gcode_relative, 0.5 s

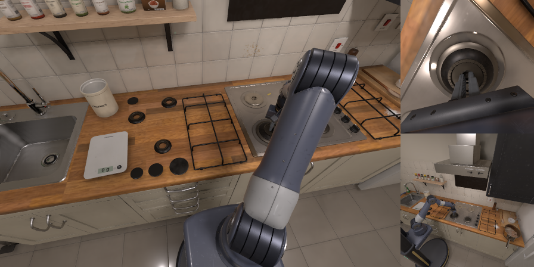R 481 -300 29, 0 0 -100, 58 81 0, 9. Base. Head -10 52. Camera 15 140 675, 61 -11 -79, -17 -99 0

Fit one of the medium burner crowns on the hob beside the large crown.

G91 G1 X-0.2 Y-0.3 Z0.3 A-0.2 B0.1 C0.0 S4.5
